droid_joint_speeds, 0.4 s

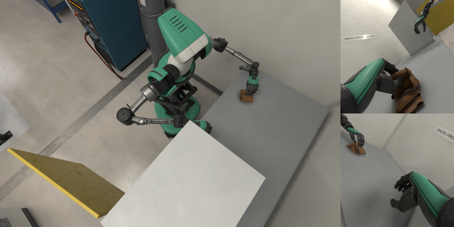R joints 138 103 -123 137 87 -39 -1, 449 -233 966, 30 22 -93, 75 55 37, 32, tips 15 23 124, 21 70 125, 4 70 125, -13 71 122, -27 72 109. L joints 21 56 -12 89 137 -59 -85, 527 253 855, 29 -63 -72, -31 65 -69, 3, tips 19 -44 121, 22 -63 127, 5 -60 126, -13 -52 122, -28 -53 109. Torso joints 190. Base. Camera 539 -602 1993, -30 28 -91, 76 65 -5

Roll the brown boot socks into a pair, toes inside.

[0.00, 0.00, 0.00, 0.00, 0.00, 0.00, 0.00, 0.67, 0.000, 0.000, 0.000, 0.000, 0.000, 0.000, 0.000, 0.000, 0.000, 0.000, 0.000, 0.000, 0.000, 0.000, 0.000, -0.15, -0.10, 0.16, -0.14, 0.15, -0.15, -0.22, 1.00, 0.000, 0.000, 0.000, 0.000, 0.000, 0.000, 0.000, 0.000, 0.000, -0.001, 0.003, 0.000, 0.000, 0.000, 0.000, 0.000, 0.000, 0.000, 0.000]
